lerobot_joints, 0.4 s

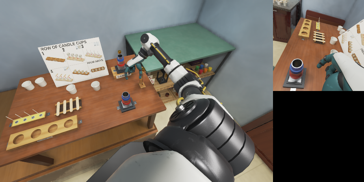R joints 23 51 83 90 -95 -37, 429 -411 196, -25 24 -94, 68 73 1, 46, tips 12 5 124, 21 88 125, 6 45 63, -10 43 56, -22 41 51. Torso joints 445. Base. Head -45 52. Camera 45 -59 721, 44 -43 -79, -70 -71 0
{"j1.pos": 22.7, "j2.pos": 51.2, "j3.pos": 83.0, "j4.pos": 89.7, "j5.pos": -95.4, "j6.pos": -37.4, "grip.pos": 48, "thumb_x.pos": 12.0, "thumb_y.pos": 5.3, "thumb_z.pos": 124.4, "index_x.pos": 20.6, "index_y.pos": 87.8, "index_z.pos": 125.4, "middle_x.pos": 6.3, "middle_y.pos": 44.9, "middle_z.pos": 62.7, "ring_x.pos": -10.0, "ring_y.pos": 43.3, "ring_z.pos": 55.9, "little_x.pos": -21.9, "little_y.pos": 41.4, "little_z.pos": 50.8, "t1.pos": 445.3, "forward.pos": 0.0, "left.pos": 0.0, "turn_left.pos": 0.0, "pan.pos": -44.7, "tilt.pos": 51.8}

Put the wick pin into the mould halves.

{"j1.pos": 34.7, "j2.pos": 52.3, "j3.pos": 68.7, "j4.pos": 81.7, "j5.pos": -102.6, "j6.pos": -67.0, "grip.pos": 48, "thumb_x.pos": 11.5, "thumb_y.pos": 4.7, "thumb_z.pos": 124.5, "index_x.pos": 20.0, "index_y.pos": 87.9, "index_z.pos": 125.4, "middle_x.pos": 6.3, "middle_y.pos": 44.9, "middle_z.pos": 62.7, "ring_x.pos": -10.1, "ring_y.pos": 43.5, "ring_z.pos": 55.7, "little_x.pos": -21.5, "little_y.pos": 41.4, "little_z.pos": 50.8, "t1.pos": 445.3, "forward.pos": 0.0, "left.pos": 0.0, "turn_left.pos": 0.0, "pan.pos": -44.7, "tilt.pos": 51.8}
